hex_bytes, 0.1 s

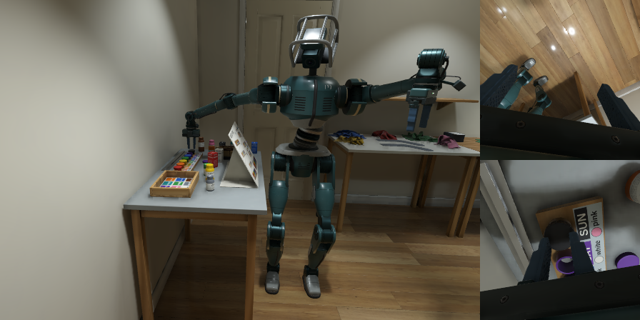R -318 448 1733, -1 100 -1, 100 1 -5, 26. L 594 138 878, 1 100 0, -76 0 -65, 110. Base. Camera 1299, 1 29 96, 100 -2 0

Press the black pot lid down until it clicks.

800800800800800800C2F800800800800800800000800800800
